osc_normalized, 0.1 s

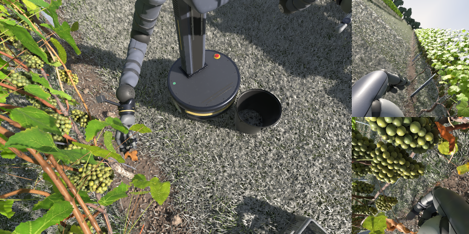R 357 -597 725, 99 0 11, 6 -79 -61, 18, tips 15 23 124, 15 69 125, 6 43 74, -10 40 66, -22 39 59. L 549 49 973, 48 -87 -13, -88 -48 -3, 96, tips 15 12 123, 21 -106 124, 4 -106 125, -13 -107 122, -28 -104 102. Camera 604 -476 1321, -39 12 -91, 55 83 -12

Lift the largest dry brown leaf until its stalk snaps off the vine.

[0.038, 0.001, 0.005, 0.000, 0.000, 0.000, 0.70, 0.002, 0.008, 0.000, 0.000, 0.000, 0.000, 0.000, 0.000, 0.000, 0.000, 0.000, 0.000, 0.000, 0.000, 0.000, 0.000, 0.000, 0.000, 0.000, 0.000, 0.000, -1.00, 0.000, 0.000, 0.000, 0.000, 0.000, 0.000, 0.000, 0.000, 0.000, 0.000, 0.000, 0.000, 0.000, 0.000, 0.000]
